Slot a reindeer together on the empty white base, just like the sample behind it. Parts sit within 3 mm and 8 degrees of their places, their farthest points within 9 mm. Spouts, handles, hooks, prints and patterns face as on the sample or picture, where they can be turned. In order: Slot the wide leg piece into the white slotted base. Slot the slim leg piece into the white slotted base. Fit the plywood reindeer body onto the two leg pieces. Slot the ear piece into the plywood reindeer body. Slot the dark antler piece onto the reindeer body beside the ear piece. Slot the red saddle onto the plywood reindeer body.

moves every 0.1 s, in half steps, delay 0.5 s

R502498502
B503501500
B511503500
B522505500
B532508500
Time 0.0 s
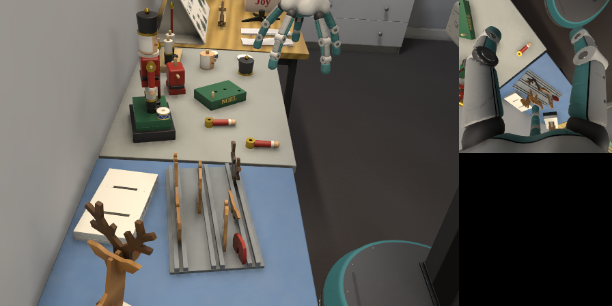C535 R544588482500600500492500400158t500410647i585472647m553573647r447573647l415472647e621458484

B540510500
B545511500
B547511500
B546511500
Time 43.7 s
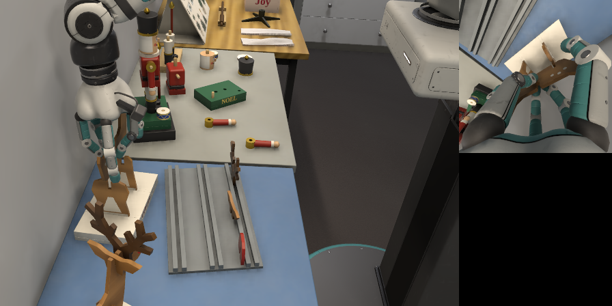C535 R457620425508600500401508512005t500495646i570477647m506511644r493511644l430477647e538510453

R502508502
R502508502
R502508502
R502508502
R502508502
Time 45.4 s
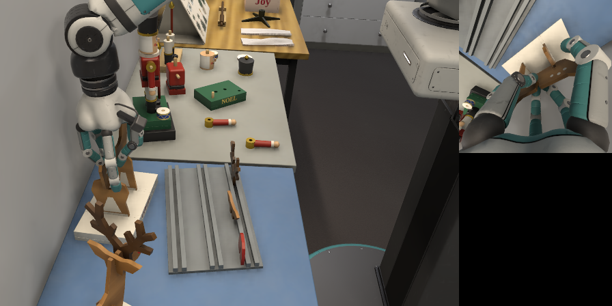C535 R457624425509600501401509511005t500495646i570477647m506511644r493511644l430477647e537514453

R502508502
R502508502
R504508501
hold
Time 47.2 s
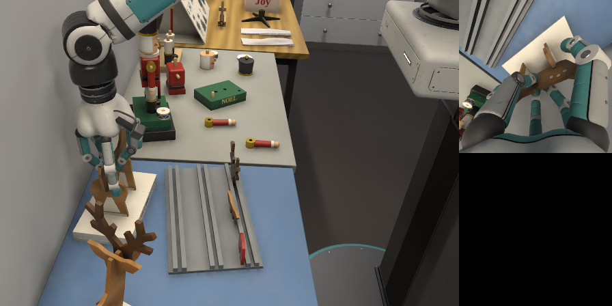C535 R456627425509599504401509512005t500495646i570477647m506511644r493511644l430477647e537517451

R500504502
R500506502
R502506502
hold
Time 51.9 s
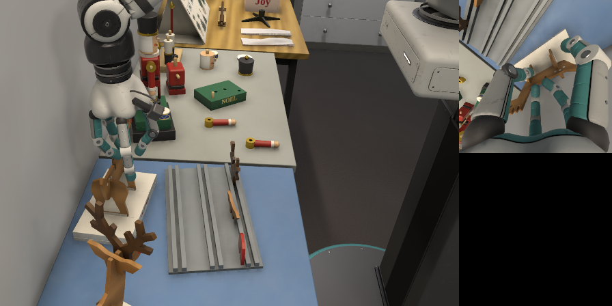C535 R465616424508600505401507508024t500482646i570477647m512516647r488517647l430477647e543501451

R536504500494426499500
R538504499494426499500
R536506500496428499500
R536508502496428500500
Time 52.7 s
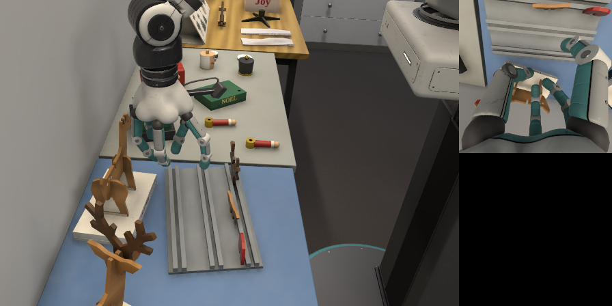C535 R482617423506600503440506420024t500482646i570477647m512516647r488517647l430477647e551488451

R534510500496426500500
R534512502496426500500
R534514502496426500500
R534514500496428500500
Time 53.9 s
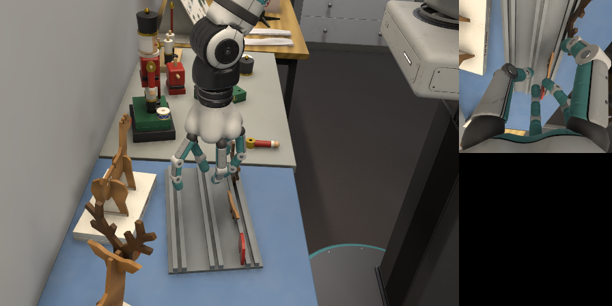C535 R503626423501600501584500446024t500482646i570477647m512516647r488517647l430477647e557481449

R520538502500472502500
R510532501
R504522501500496500500
R502512502
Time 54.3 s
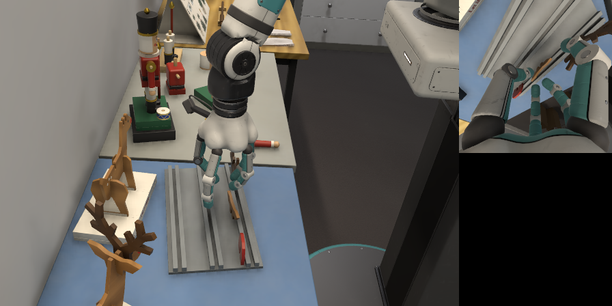C535 R509631422500600500600500498024t500482646i570477647m512516647r488517647l430477647e558482447

R502508502
hold
R502500502
hold
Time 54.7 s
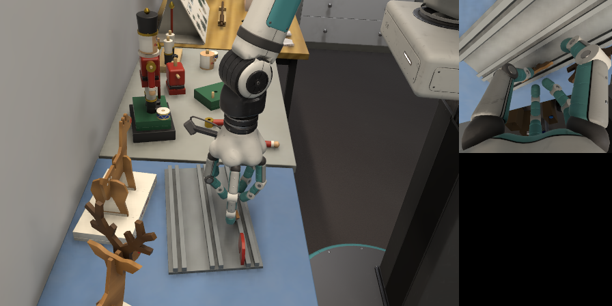C535 R513639422499600500597501523024t500482646i570477647m512516647r488517647l430477647e556485445

hold
hold
R500506502500500498500
R500516502
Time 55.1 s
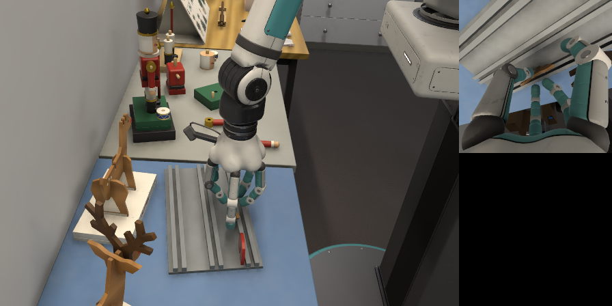C535 R513641422499600500597501523024t500482646i570477647m512516647r488517647l430477647e554487444

R500524502
R502524500
R502518500498502500500
R502510502
R500504504500500500500
hold
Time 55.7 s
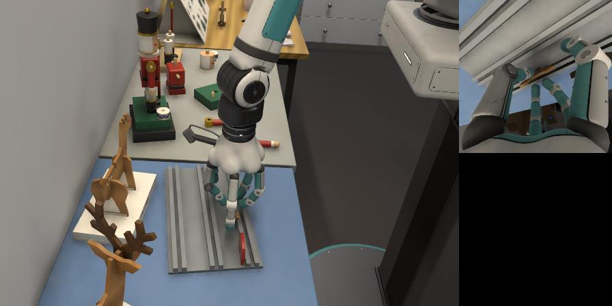C535 R513643422500600500597500523024t500482646i570477647m512516647r488517647l430477647e553489444

R502500502r500500499
Rm500501500r501500499
hold
Rm500501501
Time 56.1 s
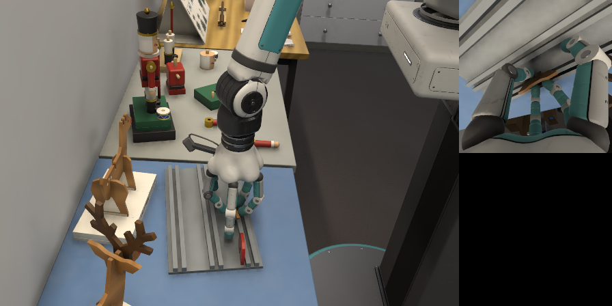C535 R513647422500600499597500522023t500482646i570477647m512516647r488517647l430477647e551492443

Rr500500501
Rm500502502
hold
R502498502m501502502r499500500
Rm502503502
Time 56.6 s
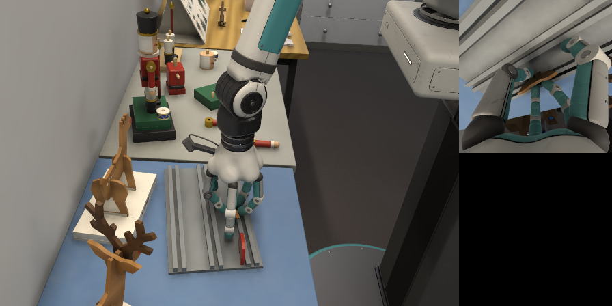C535 R513647422500600500597500523023t500482646i570477647m512516646r489516646l430477647e551492443

hold
Rm503504501
Rm503504500
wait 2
Rm501501500
Rm500499500
Rm498497500
Rm497495500
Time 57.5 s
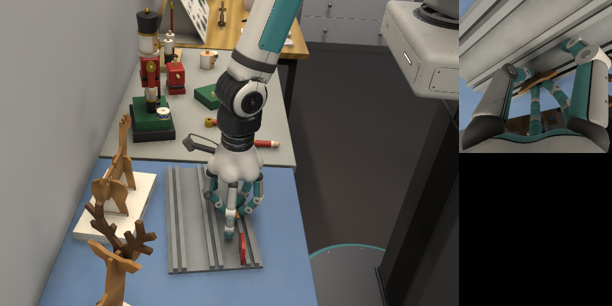C535 R513647422500600500597500523024t500482646i570477647m512517647r488516646l430477647e551492443

Rm496495500
Rt500504500m498498500r503497500
Rt500513497m498497500r507492496
Rt500513497m493490495r507490495
Rt500515495m492489493r507490494
Rt500515493r507490494
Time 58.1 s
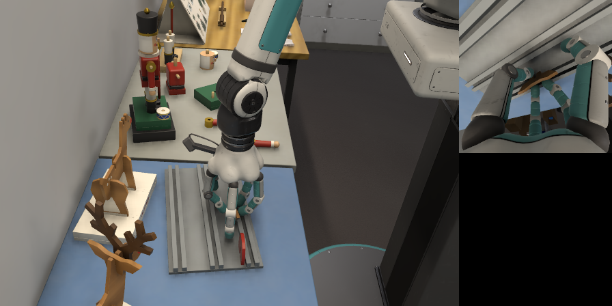C535 R513647422500600500597500523023t500482646i570477647m512516647r488516646l430477647e551492443

Rt500516492r507490492
Rt500518490
Rr507489492
Rt500516490
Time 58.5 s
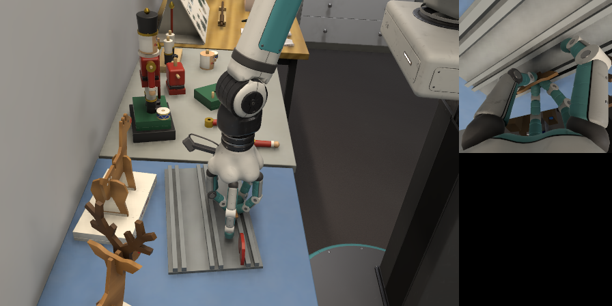C535 R513647422500600500597500523006t500492645i570477647m508511646r493510644l430477647e551492443

Rt500515490i500499499m495489493r506487491
Ri501498499
hold
hold
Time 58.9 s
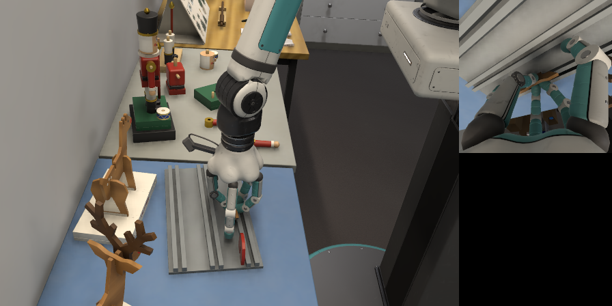C535 R513647422500600500597500523005t500495645i570478647m507512646r494511644l430477647e551492443

R502494502
R502488502
R502482502
R502478502
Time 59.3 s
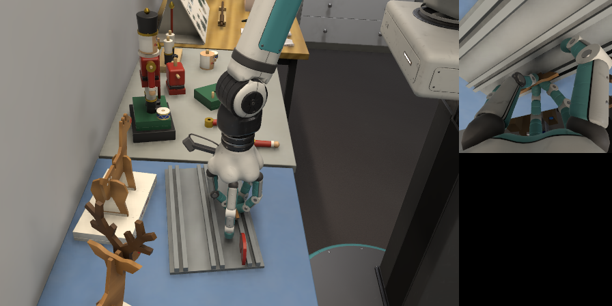C535 R513647422500600500597500523005t500495646i570477646m507512646r494511644l430477647e551492443

hold
R500494500
hold
hold
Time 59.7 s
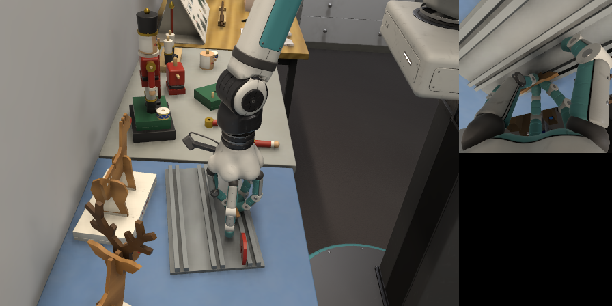C535 R513646422500600500597500523005t500495646i571476646m507512646r494511644l430477647e552491443

R502488502
R500478504
R491462507500502500500
R481450510500510500500
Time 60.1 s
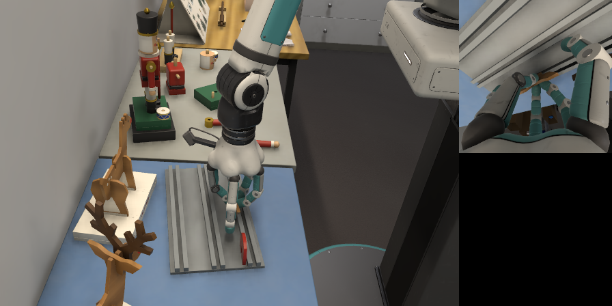C535 R513644422500600500597500523005t500495646i571476646m507512646r494511644l430477647e553489444

R465438514498530500500
R454432520498552498500
R447432525498566498500
R443436525498572498500
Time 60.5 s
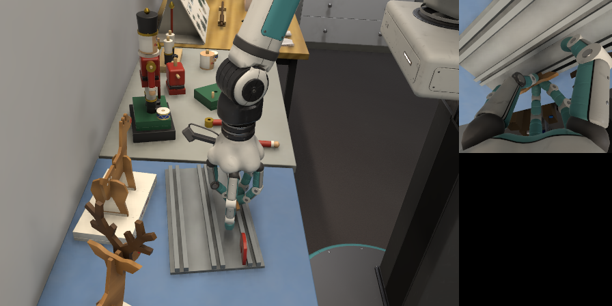C535 R513641423500600500597500523005t500495646i571476646m507512646r494511644l430477647e554488445

R441440525498574498500
R439442526498574498500
R437444528498574498500
R435444528498572498500
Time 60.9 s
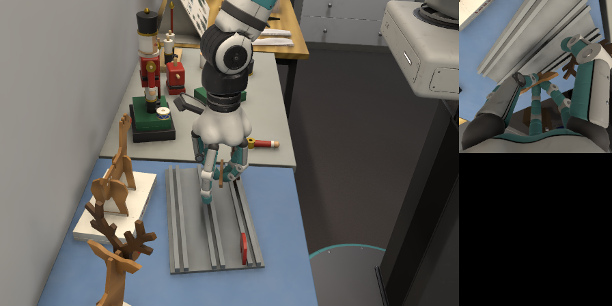C535 R504627426501600499600499495005t500495646i571476646m507512646r494511644l430477647e557482450

R435446528500572498500
R433448528500574496500
R433452528498574496500
R431456529498572496500
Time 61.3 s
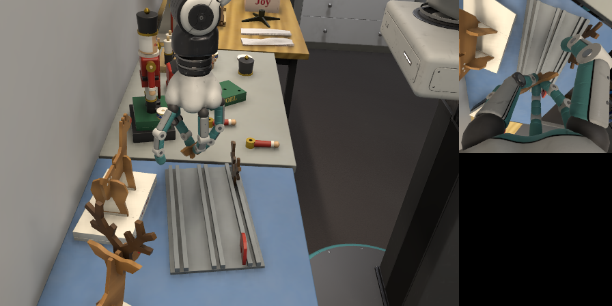C535 R491615431501600496583497444005t500495646i571476646m507512646r494511644l430477647e557478456

R431464527498566496500
R432474524498554498500
R448496518500534498500
R465514510500516500500
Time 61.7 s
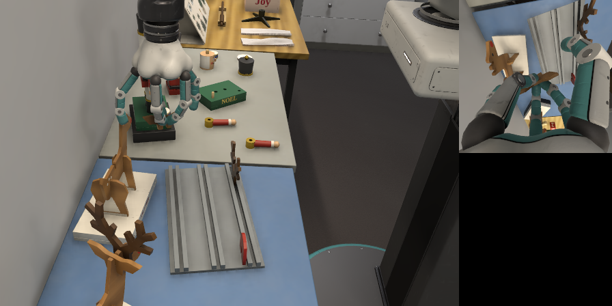C535 R476604437501600495541495409005t500495646i571476646m507512646r494511644l430477647e555479461

R484522504
R496520500
R502514500
R502508502
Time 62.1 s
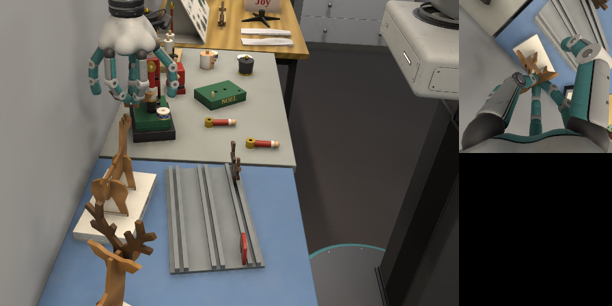C535 R461597442501600493498493400005t500495646i571476646m507512646r494511644l430477647e549484464

hold
R502500502
hold
hold
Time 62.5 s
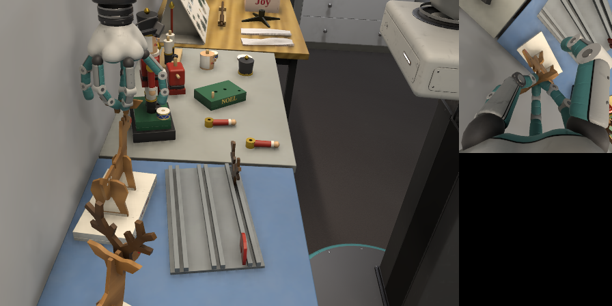C535 R458602442501600493494493400005t500495646i571476646m507512646r494511644l430477647e545490464

R502502502
R502506500
R502506500
R502504500502500502500
R502504500
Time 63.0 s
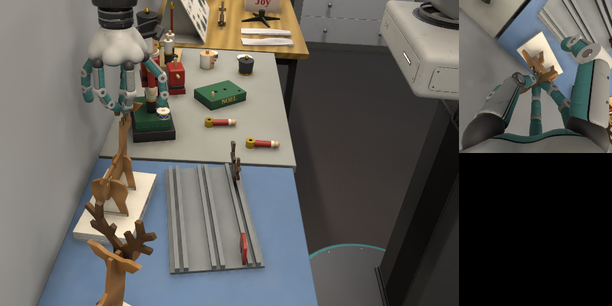C535 R458603442500600493494493400005t500495646i571476646m507512646r494511644l430477647e545491464

R504506500500500500500
R504508501
R502508502
R502508502
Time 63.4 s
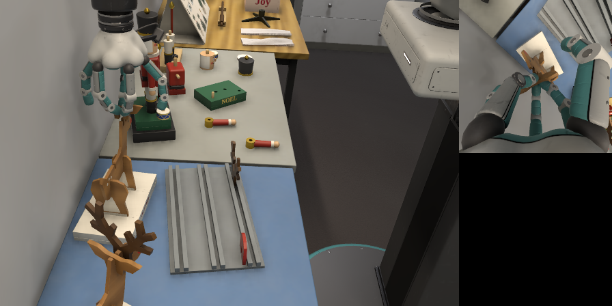C535 R458605442500600493494493400005t500495646i571476646m507512646r494511644l430477647e545491464

R502508500
R502506500
hold
hold
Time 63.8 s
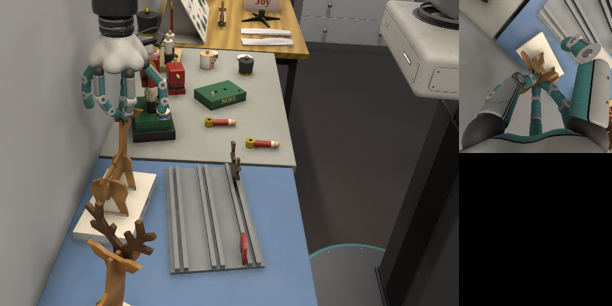C535 R458606442500600494494494400005t500495646i571476646m507512646r494511644l430477647e544492463

Rt500501497i499501501m504505500r497504500
Rt500491500r496505500
Rm504505500r496505500
Rt500491500m504505500r496505500
Rt500492501m502502501r496504501
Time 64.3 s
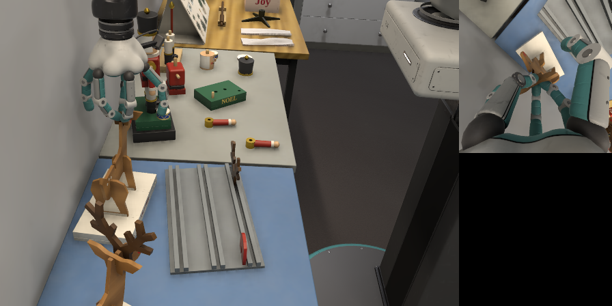C535 R458608441500600494494494400005t500495646i571476646m507512646r494511644l430477647e544493463

Rt500491502m500500501r498502501
Rt500490503m499498501
Rt500492504
Rt500496504
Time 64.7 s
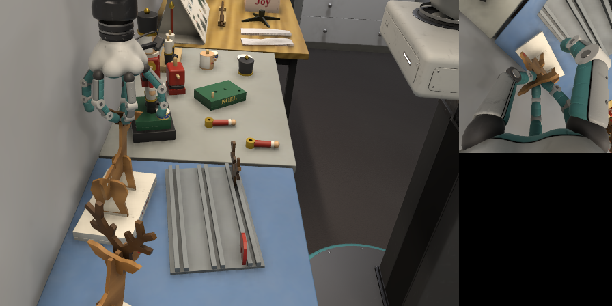C535 R458608441500600494494494400018t500488645i570477647m511517645r490516644l430477647e544493463

Rt500501503
Rt500506501
Rt500509498
Rt500510496
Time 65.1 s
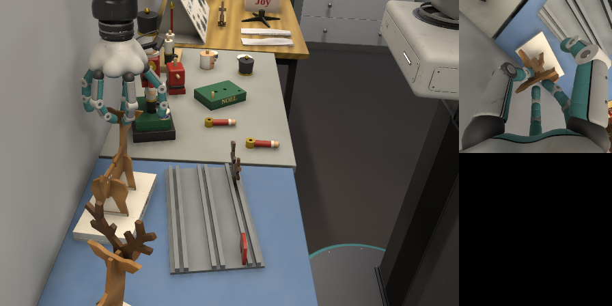C535 R458608441500600494494494400026t500480646i570477647m512518646r488519645l430477647e544493463

R502492502t500508494
R502484504t500500497
R503476508502502500500t500495498r500499500
R504472514506502501500t500493502r500499501
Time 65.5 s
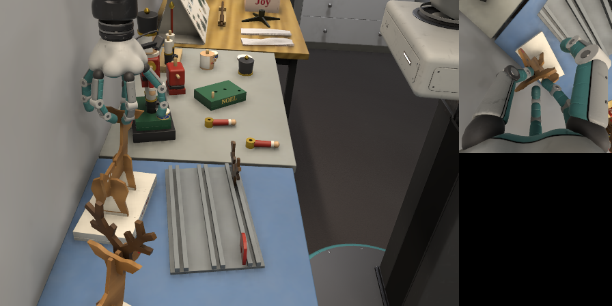C535 R458608441500600494494494400024t500483649i570477647m511517646r488519645l430477647e544493463

R505480522508504501500t500494503
R505492526510506501500r500499502
R505502522508506499500m501500500r500498501
R504504514
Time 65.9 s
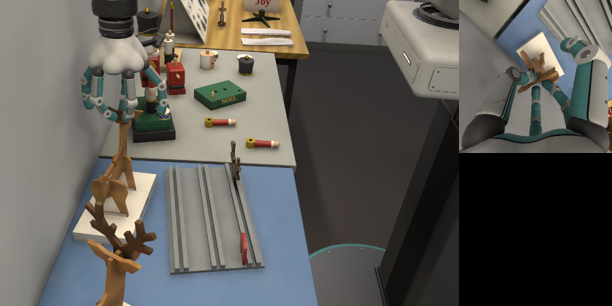C535 R458606442500600494494494400019t500489644i570477647m511517646r488519645l430477647e544492463

R503506508502502500500
R502506504
R504508500m501500501
R504512500m501501502r500502501
